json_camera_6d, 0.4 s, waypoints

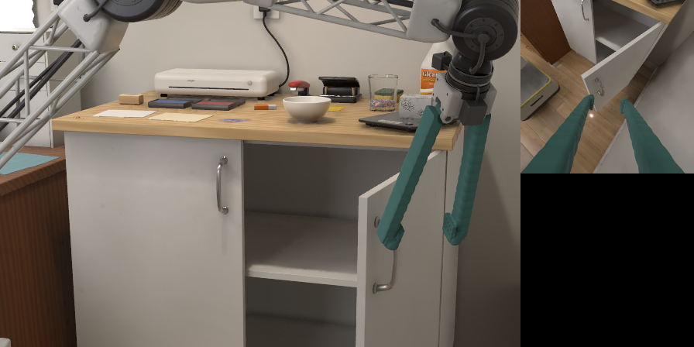R 280 99 1433, -9 77 63, 98 -6 21, 91. Camera 717, -1 -97 -22
{"arm": {"position": [0.280, 0.099, 1.433], "rotation": [-0.201, -0.636, 0.745, 0.975, -0.056, 0.215], "gripper": 0.091}}

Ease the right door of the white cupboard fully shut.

{"arm": {"position": [0.267, 0.139, 1.466], "rotation": [-0.257, -0.634, 0.729, 0.958, -0.070, 0.277], "gripper": 0.051}}
